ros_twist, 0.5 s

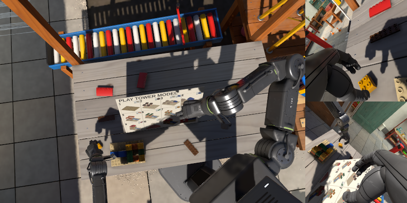R 368 -79 1149, 0 0 -100, 54 84 0, 42, tips 13 12 104, 20 67 106, 6 66 105, -8 34 55, -18 33 50. L 536 338 827, 0 -1 -100, -100 6 0, 42, tips 13 -12 104, 20 -66 105, 6 -67 105, -8 -34 55, -18 -33 50. Base. Camera 402 90 1933, 12 -12 -98, -65 -76 1

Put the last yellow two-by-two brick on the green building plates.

right_twist: {linear: {x: 0.000, y: 0.000, z: 0.000}, angular: {x: 0.00, y: 0.00, z: 0.00}}
right_gripper: {position: 0.042}
right_thumb: {thumb_x: 0.000, thumb_y: 0.000, thumb_z: 0.000}
right_index: {index_x: 0.000, index_y: 0.000, index_z: 0.000}
right_middle: {middle_x: 0.000, middle_y: 0.000, middle_z: 0.000}
right_ring: {ring_x: 0.000, ring_y: 0.000, ring_z: 0.000}
right_little: {little_x: 0.000, little_y: 0.000, little_z: 0.000}
left_twist: {linear: {x: 0.010, y: 0.011, z: -0.016}, angular: {x: 0.01, y: 0.00, z: 0.04}}
left_gripper: {position: 0.042}
left_thumb: {thumb_x: 0.000, thumb_y: 0.000, thumb_z: 0.000}
left_index: {index_x: 0.000, index_y: 0.000, index_z: 0.000}
left_middle: {middle_x: 0.000, middle_y: 0.000, middle_z: 0.000}
left_ring: {ring_x: 0.000, ring_y: 0.000, ring_z: 0.000}
left_little: {little_x: 0.000, little_y: 0.000, little_z: 0.000}
cmd_vel: {linear: {x: 0.000, y: 0.000}, angular: {z: 0.000}}
